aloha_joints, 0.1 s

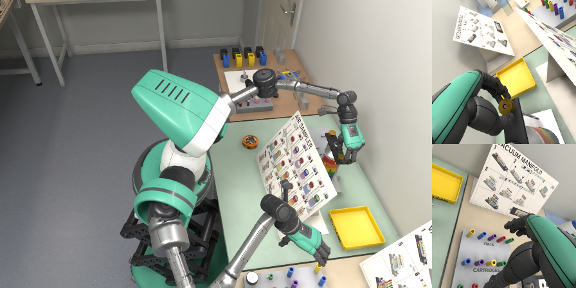R joints 87 60 -46 122 -110 101 -129, 475 -213 248, 0 0 -100, 100 0 0, 96, tips 15 -12 123, 21 106 124, 4 106 125, -13 107 122, -28 104 102. L joints 116 50 -93 75 119 -72 -35, 594 216 219, -1 1 -100, -49 87 1, 22, tips 14 -29 124, 24 -66 125, 6 -67 125, -10 -42 56, -22 -42 51. Torso joints 216. Base. Camera 336 -745 1188, -16 67 -72, 97 25 2
[2.017, 0.873, -1.615, 1.315, 2.071, -1.265, -0.616, 0.23, 0.014, -0.029, 0.124, 0.024, -0.066, 0.125, 0.006, -0.067, 0.125, -0.010, -0.042, 0.056, -0.022, -0.042, 0.051, 1.512, 1.043, -0.802, 2.127, -1.917, 1.760, -2.250, 1.00, 0.015, -0.012, 0.123, 0.021, 0.106, 0.124, 0.004, 0.106, 0.125, -0.013, 0.107, 0.122, -0.028, 0.104, 0.102, 0.216, 0.000, 0.000, 0.000]

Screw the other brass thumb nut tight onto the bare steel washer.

[1.945, 0.712, -1.523, 1.021, 2.192, -1.544, -1.095, 0.08, 0.016, -0.045, 0.119, 0.023, -0.059, 0.123, 0.006, -0.059, 0.122, -0.010, -0.042, 0.056, -0.021, -0.041, 0.051, 1.511, 1.046, -0.800, 2.128, -1.915, 1.759, -2.251, 1.00, 0.015, -0.012, 0.123, 0.021, 0.106, 0.124, 0.004, 0.106, 0.125, -0.013, 0.107, 0.122, -0.028, 0.104, 0.102, 0.216, 0.000, 0.000, 0.000]
